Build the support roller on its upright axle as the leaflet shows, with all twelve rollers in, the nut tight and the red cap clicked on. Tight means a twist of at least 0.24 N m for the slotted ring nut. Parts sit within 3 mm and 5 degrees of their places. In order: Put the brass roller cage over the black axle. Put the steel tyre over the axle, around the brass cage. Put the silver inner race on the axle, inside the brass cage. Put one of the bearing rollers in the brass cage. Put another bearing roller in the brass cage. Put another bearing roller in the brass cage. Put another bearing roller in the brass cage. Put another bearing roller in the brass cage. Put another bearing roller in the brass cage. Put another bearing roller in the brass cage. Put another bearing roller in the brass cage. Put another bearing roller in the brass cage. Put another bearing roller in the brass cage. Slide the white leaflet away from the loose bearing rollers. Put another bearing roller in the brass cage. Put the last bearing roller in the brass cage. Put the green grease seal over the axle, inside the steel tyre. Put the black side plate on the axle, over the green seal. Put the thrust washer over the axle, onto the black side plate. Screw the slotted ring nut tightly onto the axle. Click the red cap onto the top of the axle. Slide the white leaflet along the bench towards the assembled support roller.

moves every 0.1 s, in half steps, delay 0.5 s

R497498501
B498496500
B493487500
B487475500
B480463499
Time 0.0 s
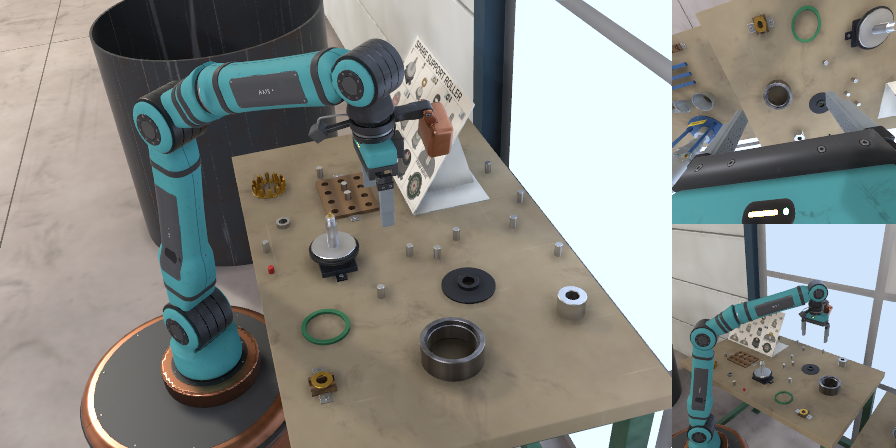C536 R502683506500600500479500598110

B475453499
B472446499
B470442500
B470442500
B472446499
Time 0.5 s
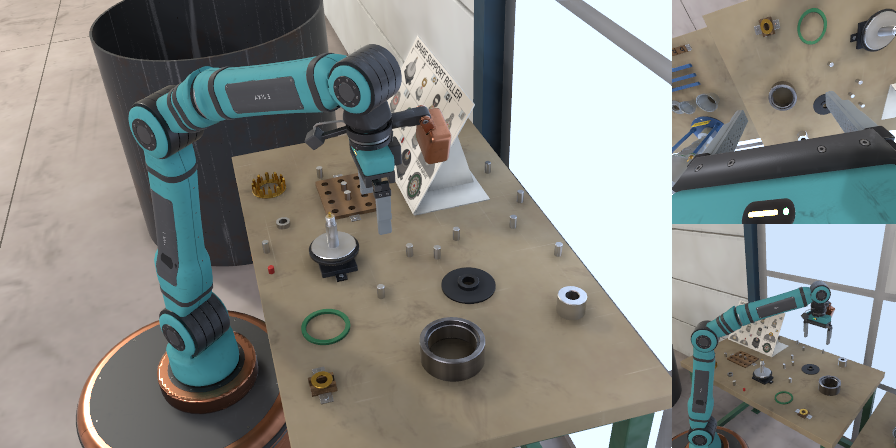C536 R500683499500600500479500598110

B475453499
R498496506 B480463499
B486474500
B494487499
hold
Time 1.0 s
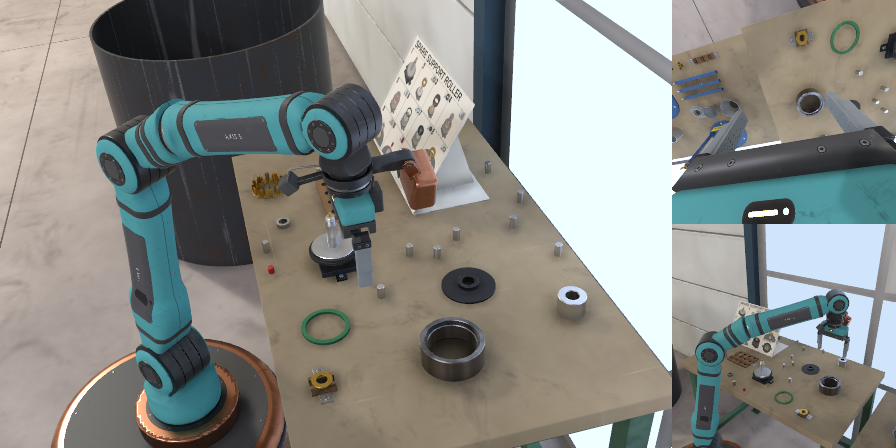C536 R491683468500600500480500598110

hold
hold
hold
hold
hold
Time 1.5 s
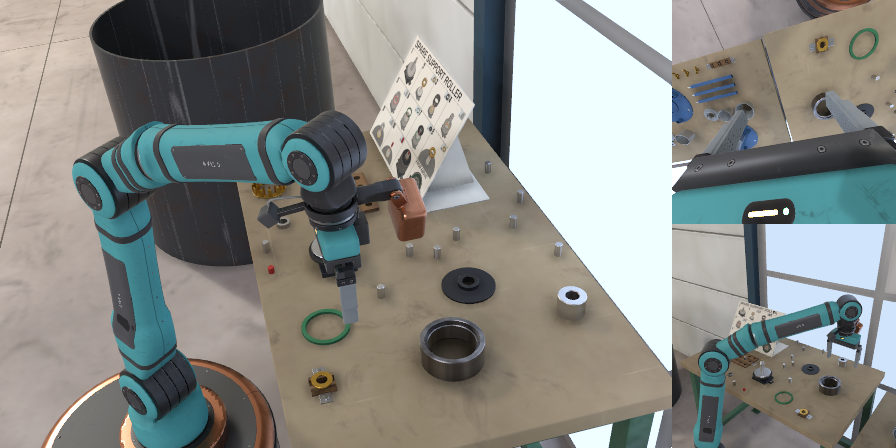C536 R486683452500600500480500598110

R490506530500500500494
R481516561500498500500
R470528600
R465534623499496497500
R461538635501496498500
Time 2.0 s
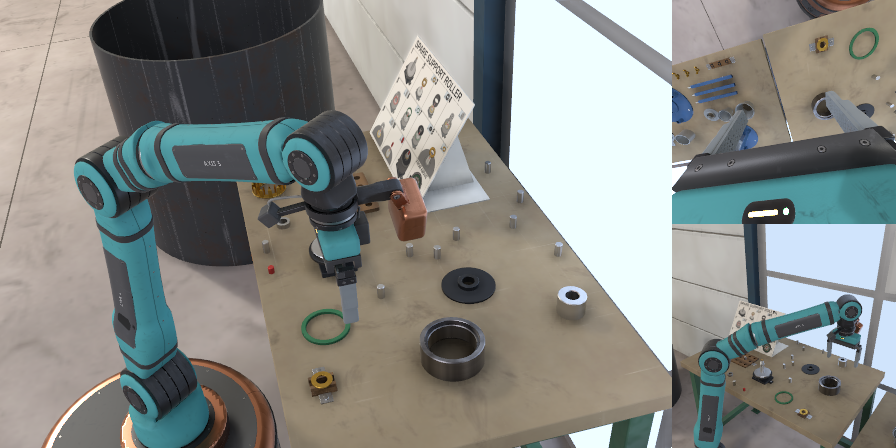C536 R486683453500600500480500598110

R461540639501494498500
R461542641
R461542641500496500500
R460542643500496500500
R461542641500496500500
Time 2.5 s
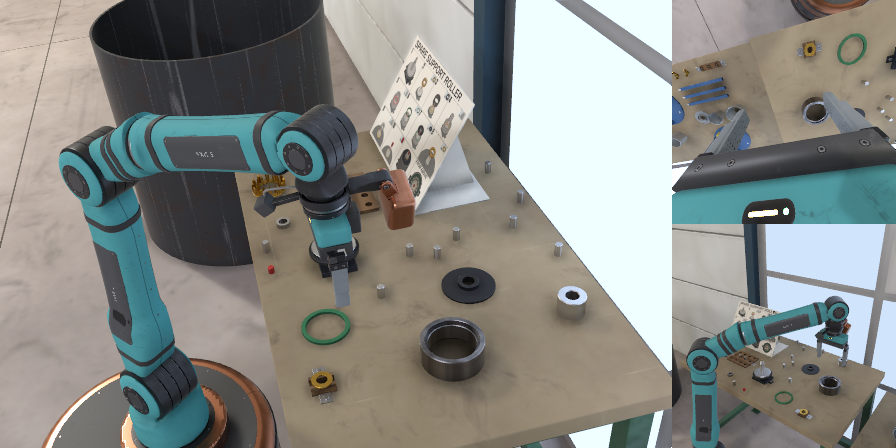C536 R483687467500600500479500598104

R460544643503496499500
R459544640503496499500
R459544640503496499500
R459544640502496501500
R461544641502494501500
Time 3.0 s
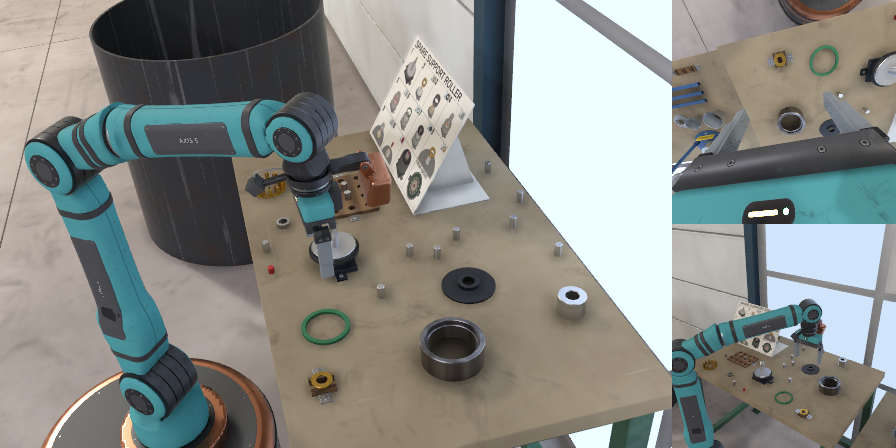C536 R476696494500600499476501597104

R461544641
R461544641501496498500
R461544641503496499500
R461544641503496499500
R461544639503496499500
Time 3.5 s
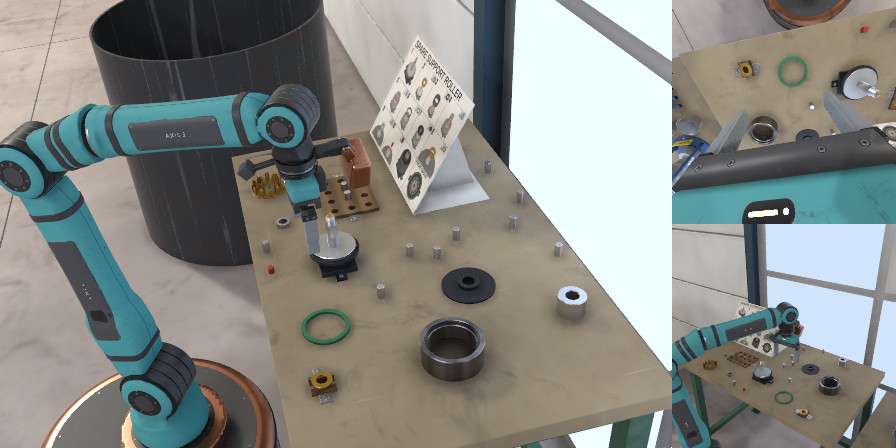C536 R468705521500600499473500596104

R461544639503496499500
R461546639502496501500
R461546639502496501500
R461546639502496501500
R463546640503496499500
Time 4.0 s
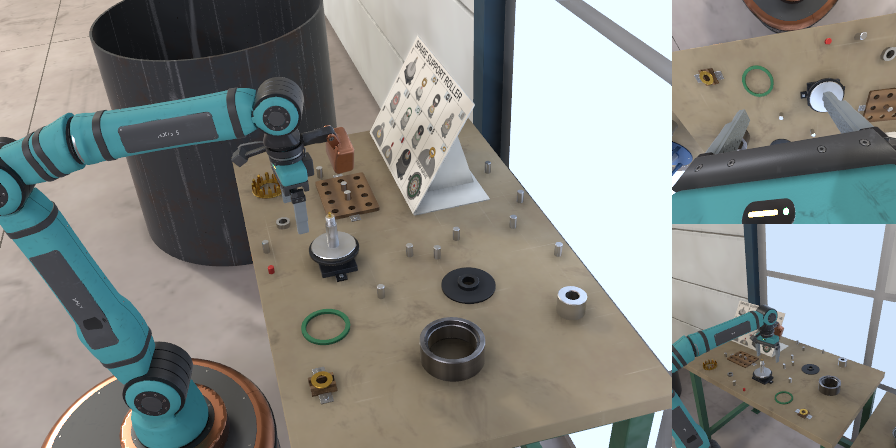C536 R461714549500600499470501595104

R463546642503494499500
R463548642
R463548642502496501500
R461548639502496501500
R461548639504496501500
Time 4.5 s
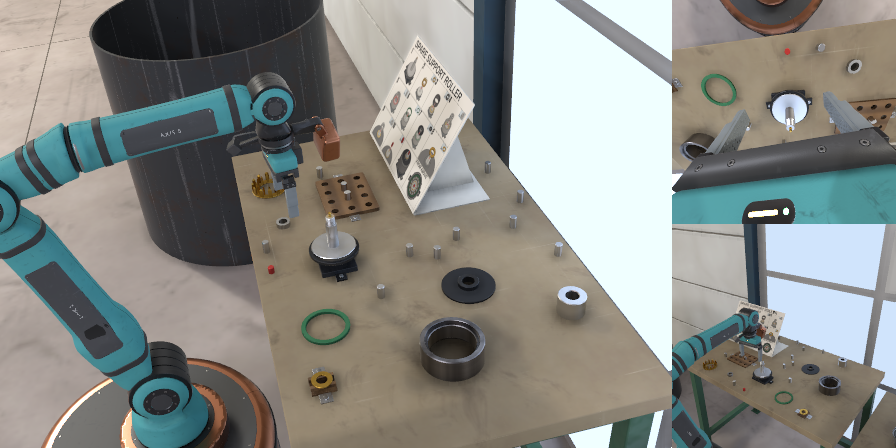C536 R454724575500600499467501594104

R461550639504496501500
R463552640504496501500
R463552640502496501500
R461554639502496501500
R461554639502496501500
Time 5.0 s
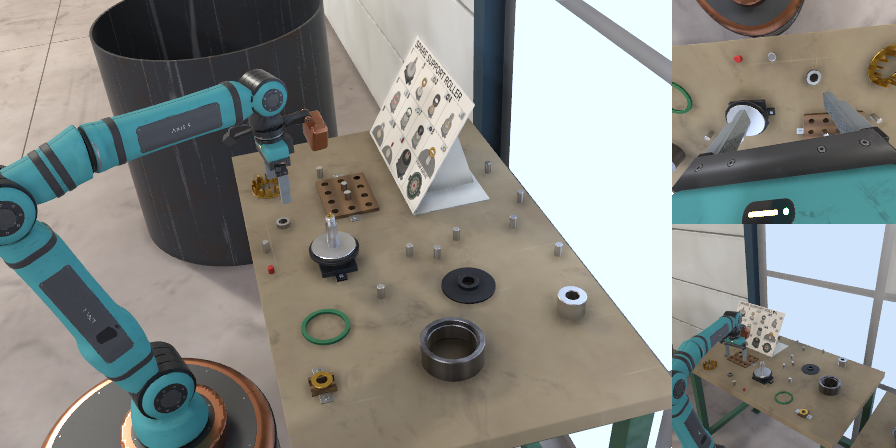C536 R446733602501600499464501593104

R461556639502496501500
R465560636502494501500
R467562630
R472560607502496501500
R479554581
